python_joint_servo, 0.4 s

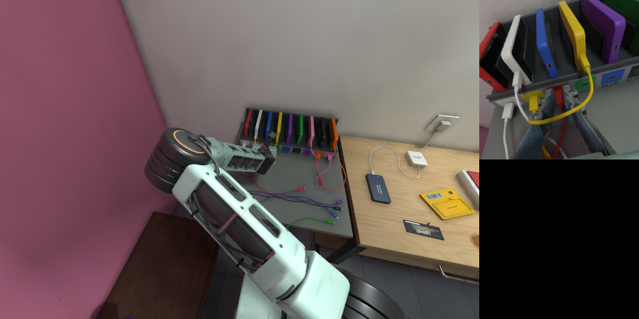R joints -68 71 -52 114 -5 -32 65, 643 193 45, 82 4 -57, 5 -100 0, 17. Torso joints 323. Base. Camera -5 154 696, 63 16 -76, 24 -97 0
arm.servo_j([-1.194, 1.236, -0.905, 1.989, -0.094, -0.553, 1.142])
arm.gripper.move(0.017)
torso.move(0.323)
base.move(0.000, 0.000, 0.000)

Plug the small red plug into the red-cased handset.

arm.servo_j([-1.276, 1.162, -0.932, 2.124, -0.092, -0.579, 1.127])
arm.gripper.move(0.030)
